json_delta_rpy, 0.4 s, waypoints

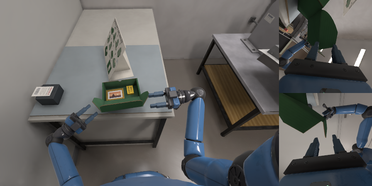R 446 -112 224, 0 100 -6, -99 0 -14, 45. L 466 193 157, 51 -83 25, 44 49 75, 45. Base. Camera 104 -9 763, 59 -7 -80, -12 -99 0

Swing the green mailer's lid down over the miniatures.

{"right": {"position": {"x": 12.2, "y": -27.3, "z": -24.3}, "rotation": {"roll": 7.7, "pitch": -24.1, "yaw": -17.0}}, "left": {"position": {"x": -0.2, "y": -0.1, "z": 0.2}, "rotation": {"roll": 0.1, "pitch": 0.1, "yaw": 0.0}}}
